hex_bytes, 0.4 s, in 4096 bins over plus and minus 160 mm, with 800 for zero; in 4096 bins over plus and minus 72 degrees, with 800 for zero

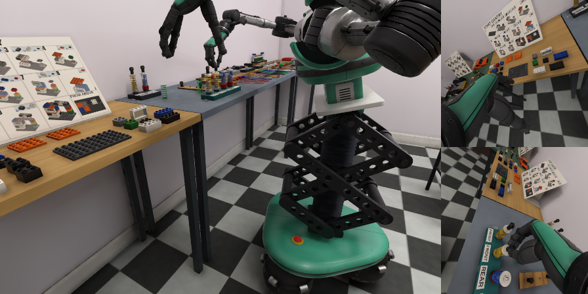R -24 104 1123, 0 100 0, -80 0 -60, 3, tips 15 37 124, 24 55 125, 7 56 125, -10 43 56, -22 42 51. L -55 21 562, 1 100 1, 99 -1 -11, 96, tips 15 12 123, 21 -106 124, 4 -106 125, -13 -107 122, -28 -104 102. Base. Camera 1042, -1 41 91, 100 3 0

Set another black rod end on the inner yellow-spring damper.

7FB8068027F980DCF3FFB80A80D7FE800800800800800800800800800800800800800800800800800800000800800800800800800800800800800800800800800800800800800
